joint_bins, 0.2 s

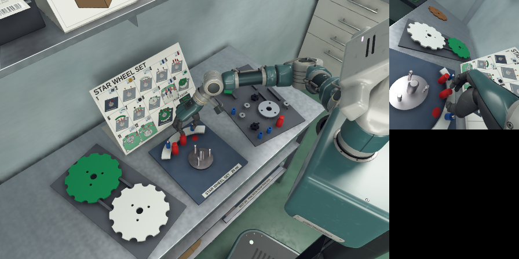R joints 41 51 -57 94 75 -50 -23, 536 -157 878, -2 1 -100, 60 80 0, 33, tips 15 23 124, 24 71 126, 6 71 125, -10 40 64, -21 39 59. Torso joints 781. Base. Camera 147 420 1812, 31 -51 -80, -85 -53 1

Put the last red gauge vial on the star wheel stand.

117 151 134 139 157 128 90 90 128 128 128 128 128 128 128 128 128 128 128 129 128 128 128 128 128 128 128
